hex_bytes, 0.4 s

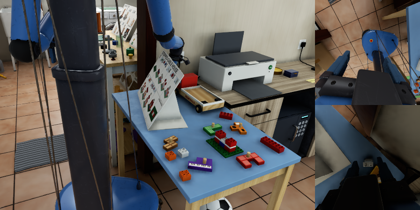R 91 564 1497, -17 98 3, 21 0 98, 52. L -447 384 1207, 0 100 0, 99 0 -10, 94. Base. Camera 631, 1 45 89, 100 -3 0

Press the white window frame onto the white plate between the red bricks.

7697F785279A7F49BB718800800800800800800000800800800
